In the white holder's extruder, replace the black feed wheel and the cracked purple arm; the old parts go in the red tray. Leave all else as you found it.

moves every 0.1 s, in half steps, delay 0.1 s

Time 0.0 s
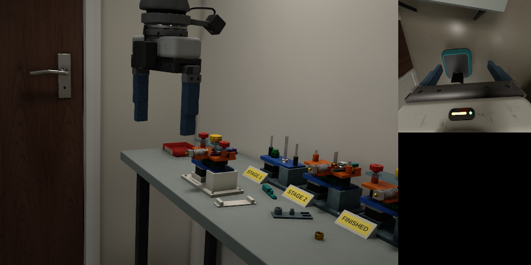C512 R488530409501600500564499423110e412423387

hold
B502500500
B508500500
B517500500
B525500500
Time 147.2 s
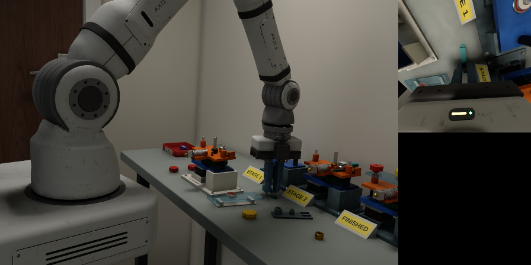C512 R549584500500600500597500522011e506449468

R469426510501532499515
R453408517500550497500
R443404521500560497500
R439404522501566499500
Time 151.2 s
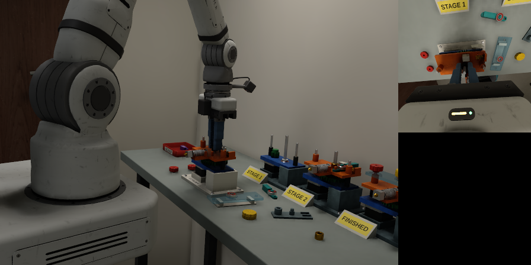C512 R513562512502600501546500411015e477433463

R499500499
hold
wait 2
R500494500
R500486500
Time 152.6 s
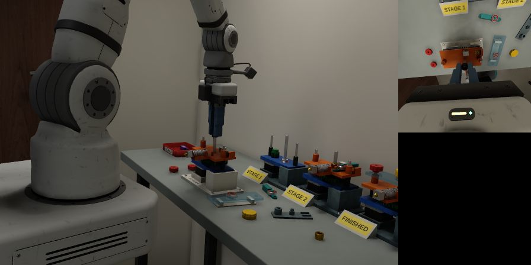C512 R513553512502600501546500411015e473430457

R489494535
R478502567
R468512594500498500500
R465520605
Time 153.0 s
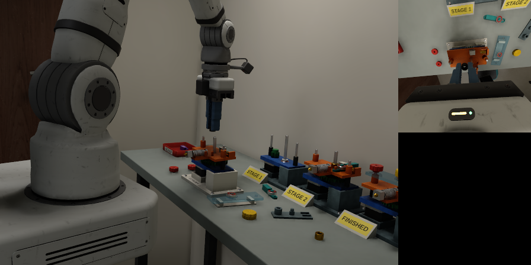C512 R510551519502600501545500411015e473431460

R463528609
R463534609
R463536609500500503500
R463536609
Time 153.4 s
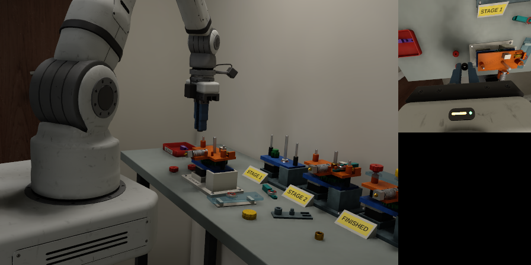C512 R502557541502600500546500411015e473438476

R464538608
R463538606
R463538606
R464538608
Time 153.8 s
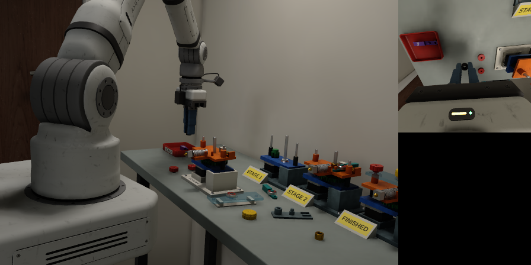C512 R494564564501600500546500411015e472450493

R465538605
R468538597
R474538574501498501500
R483536549
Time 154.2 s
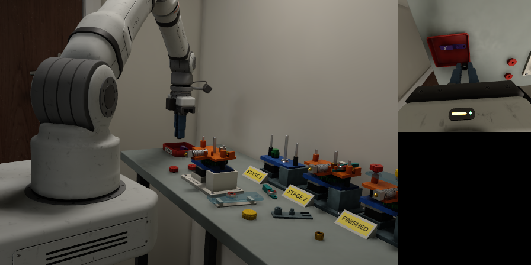C512 R487572586501600500546500411015e469467508

R492522524
hold
R501498501
hold
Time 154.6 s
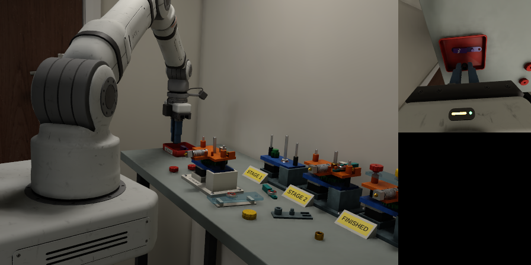C512 R484578593500600500547500412015e469474512

hold
R500512500499502499500
R497524500
R497532500
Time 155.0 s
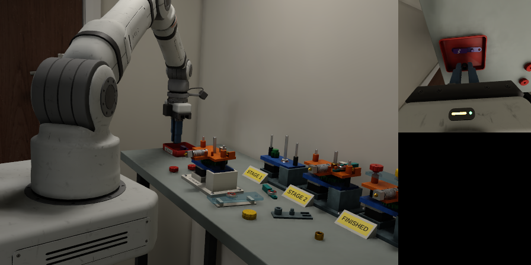C512 R485578593500600500546500411015e469475513

R500530500
R500522500
R500514500
hold
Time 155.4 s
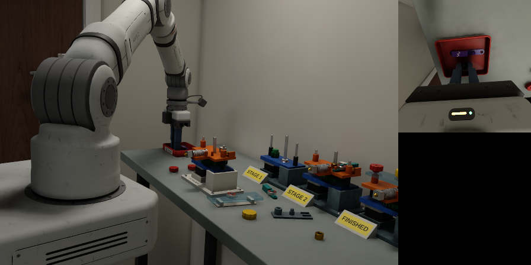C512 R484584593500600500546500411015e469478515

hold
R500504500500500500510
hold
hold
hold
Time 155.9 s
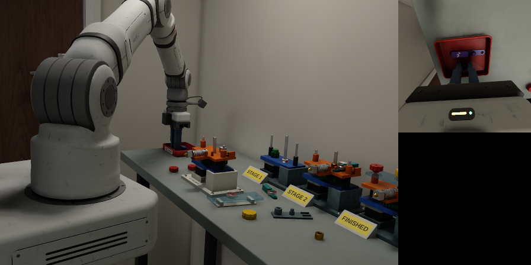C512 R484585593500600500546500411016e469479515

R501494499
R503472492
R509452480
R524446453
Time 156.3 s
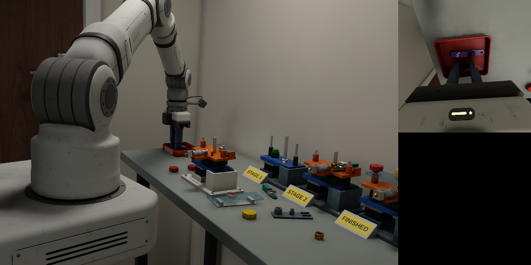C512 R485583592500600500546500411025e469477514

R539452422
R549458401
R553462393
R553466393
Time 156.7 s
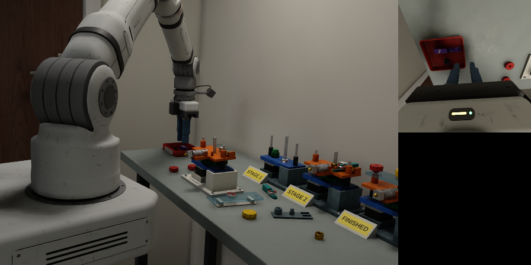C512 R492573578500600500546500411025e472462504

R553468393
R553466393
R554466394
R555468393
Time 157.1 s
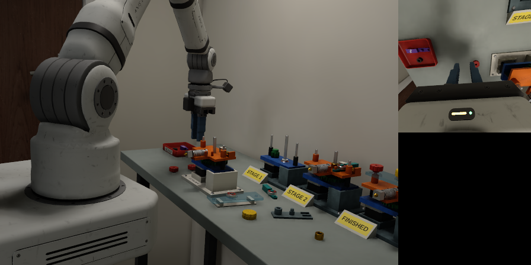C512 R503566555500600501546500411025e477448489

R554472391499500501500
R554476391
R554478391
R555486390
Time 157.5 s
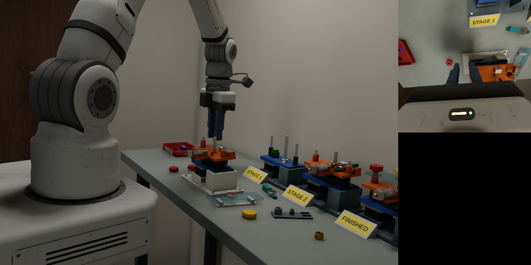C512 R515560533500600501546501411025e480439474

R555492390
R555496390
R555500390
R555512390
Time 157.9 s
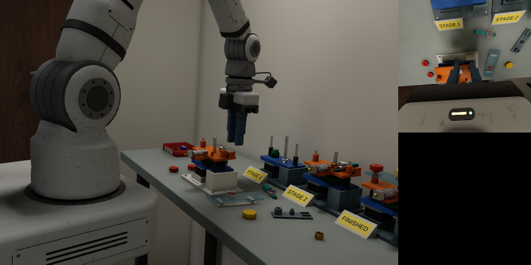C512 R527558509500600500546500411025e483434461

R555524393
R554532394
R554536394
R554536394
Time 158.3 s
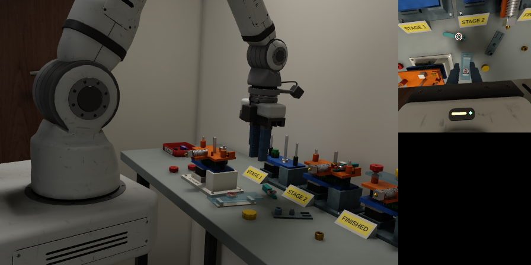C512 R538563486500600500546500411025e489433452

R554536394
R555536395
R555538395
R554538397
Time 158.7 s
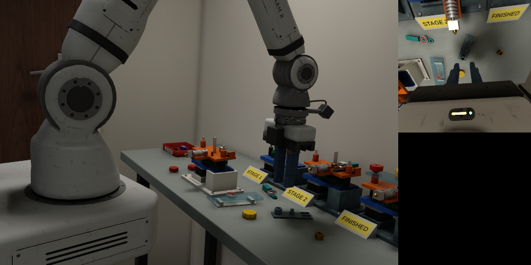C512 R550570464500600500546500411025e499436445

R551536402500500500500
R540536423
R528536448
R515524475
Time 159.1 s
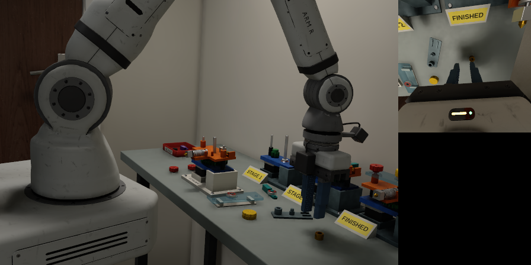C512 R560578444499600500546501411025e510442436

hold
hold
hold
R503506503500498500500
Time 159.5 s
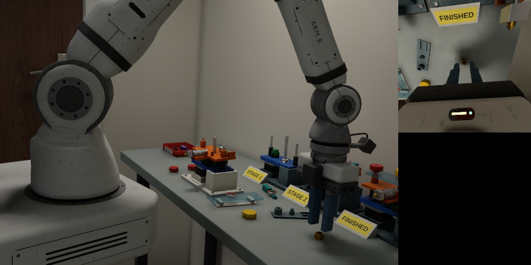C512 R562581441500600500546500411025e513444434

R504512504
R501520504
R501524501
R500520500
